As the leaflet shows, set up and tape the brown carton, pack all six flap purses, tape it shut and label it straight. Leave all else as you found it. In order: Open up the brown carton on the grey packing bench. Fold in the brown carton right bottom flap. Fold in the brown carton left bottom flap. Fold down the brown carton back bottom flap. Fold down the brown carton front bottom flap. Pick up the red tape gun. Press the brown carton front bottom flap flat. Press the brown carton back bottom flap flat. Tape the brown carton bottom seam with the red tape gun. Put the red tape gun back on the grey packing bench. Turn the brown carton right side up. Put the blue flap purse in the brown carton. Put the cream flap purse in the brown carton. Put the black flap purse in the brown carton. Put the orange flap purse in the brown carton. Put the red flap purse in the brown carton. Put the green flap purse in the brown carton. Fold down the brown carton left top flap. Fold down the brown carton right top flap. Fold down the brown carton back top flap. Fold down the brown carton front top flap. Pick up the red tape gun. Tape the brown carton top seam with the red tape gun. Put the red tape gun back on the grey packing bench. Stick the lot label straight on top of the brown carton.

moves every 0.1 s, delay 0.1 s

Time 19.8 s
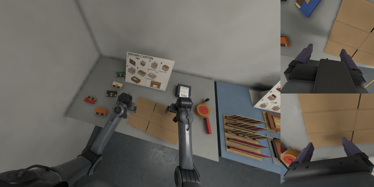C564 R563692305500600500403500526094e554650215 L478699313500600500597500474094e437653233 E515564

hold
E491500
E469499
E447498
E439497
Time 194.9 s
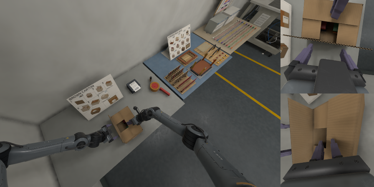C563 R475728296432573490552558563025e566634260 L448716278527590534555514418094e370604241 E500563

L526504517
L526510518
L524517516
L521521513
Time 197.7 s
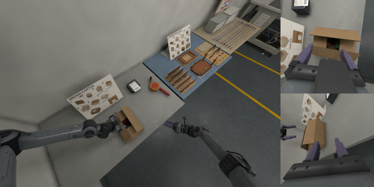C563 R559732295416536541553574542050e607638226 L463699294525587543556523421094e376603251 E500563

R558517480498522481500
R558515478497520480500
R560513478497518479500
R560512477496517478500e504490461
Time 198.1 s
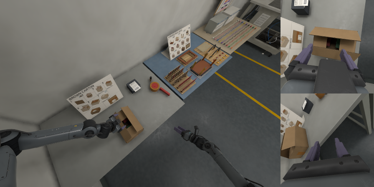C563 R585740287446557562581556518050e614635201 L463699294525587543556523421094e376603251 E500563

R561509475495515476500e502490466
R556507476495513477500e503490474
R535503486497508486500e502494487
R511501496499503495500
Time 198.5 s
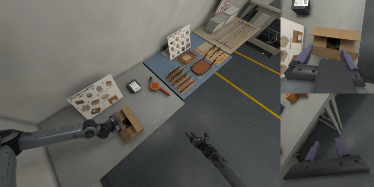C563 R612744276484574566597525496050e617630186 L463699294525587543556523421094e376603251 E500563

hold
hold
L500500500
hold
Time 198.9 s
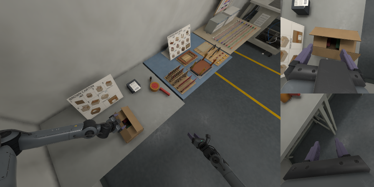C563 R615744275489575565598521493050e617630185 L463699294525587543556523421094e376603251 E500563

hold
R498501501
hold
hold
hold
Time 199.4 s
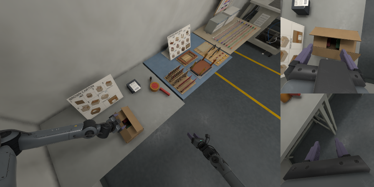C563 R614744275489575565597521493050e616630186 L463699295525587543556523421094e376603251 E500563

hold
B500498505
B501495513
R501499500 B502492523
B502488532
